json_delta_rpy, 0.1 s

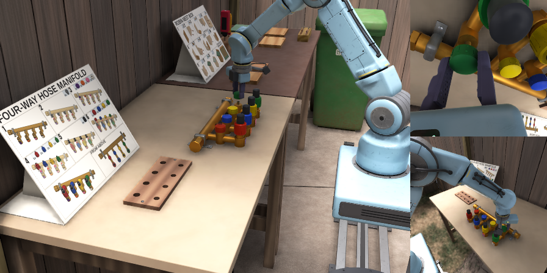R 546 -194 86, 1 -1 -100, -70 71 -1, 33. Camera 204 1311 662, 27 -86 -44, -95 -30 0

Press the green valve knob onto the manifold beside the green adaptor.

{"arm": {"position": {"x": -0.1, "y": 0.3, "z": -4.9}, "grip": 0.31}}
